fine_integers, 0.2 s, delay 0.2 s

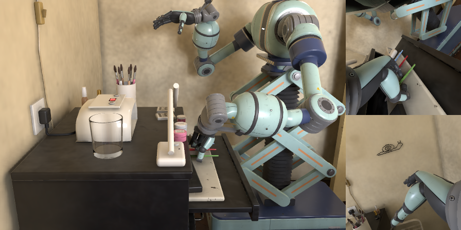R 511 -25 379, 52 67 -53, 85 -42 30, 96, tips 15 -12 123, 21 106 124, 4 106 125, -13 107 122. L 420 472 9, 31 -4 -95, 11 99 0, 13, tips 17 -27 106, 17 -67 106, 6 -44 75, -10 -40 66. Camera 509 1413 439, -1 -96 -29, -100 1 0
51124,-2517,37855,-20371,-15125,-13583,9600,1494,-1201,12307,2112,10563,12424,394,10632,12533,-1255,10667,12163,41980,47228,872,1556,28188,-264,1344,1731,-2687,10588,1748,-6680,10650,647,-4382,7458,-1008,-4044,6585

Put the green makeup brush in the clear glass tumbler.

51183,-2461,37822,-20377,-15135,-13580,9600,1492,-1200,12307,2112,10562,12425,393,10631,12533,-1256,10666,12164,42609,47023,887,1561,28217,-253,1374,1731,-2687,10688,1660,-6765,10968,646,-4386,7467,-997,-4042,6540
